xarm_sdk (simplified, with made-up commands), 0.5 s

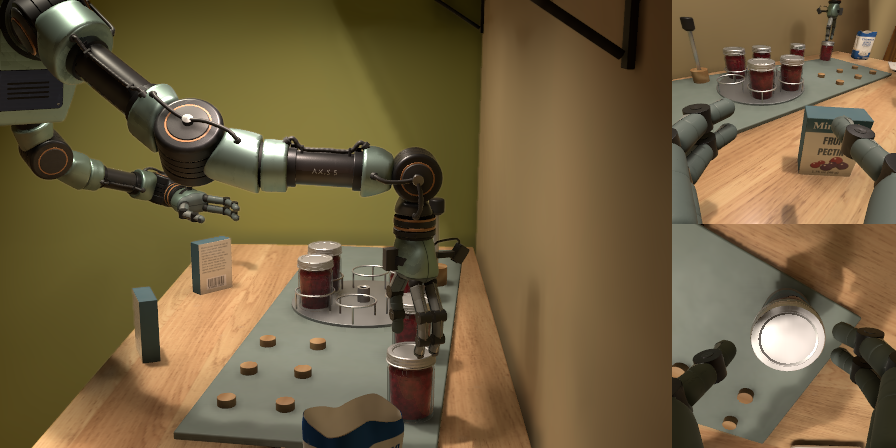R 440 -672 136, -1 1 -100, -18 -98 -1, 79, tips 0 -49 145, 12 47 147, -12 47 147. L 511 176 144, 19 -97 -12, -98 -20 0, 79, tips 0 49 146, 12 -47 146, -12 -47 147. Base. Camera -283 -1656 587, 50 83 -23, 85 -52 -1
right.set_servo_cartesian([440.3, -672.1, 136.1, -179.7, 0.5, -10.2])
right.set_gripper_position(530)
right.move_thumb(0.0, -48.6, 145.2)
right.move_index(11.5, 46.9, 146.7)
right.move_middle(-11.5, 47.3, 146.7)
left.set_servo_cartesian([511.0, 176.2, 143.9, -179.9, -82.8, -78.8])
left.set_gripper_position(532)
left.move_thumb(0.0, 48.5, 145.7)
left.move_index(11.5, -47.4, 146.4)
left.move_middle(-11.5, -47.4, 146.8)
base.move(0.0, 0.0, 0.0)

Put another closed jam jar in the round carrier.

right.set_servo_cartesian([438.9, -673.6, 128.8, -180.2, 0.4, -10.2])
right.set_gripper_position(536)
right.move_thumb(0.0, -49.2, 145.2)
right.move_index(11.5, 46.8, 146.7)
right.move_middle(-11.5, 47.6, 146.7)
left.set_servo_cartesian([511.0, 176.3, 143.8, -180.7, -82.8, -78.0])
left.set_gripper_position(534)
left.move_thumb(0.0, 48.8, 145.7)
left.move_index(11.5, -47.5, 146.3)
left.move_middle(-11.5, -47.9, 146.5)
base.move(0.1, 0.1, 0.0)
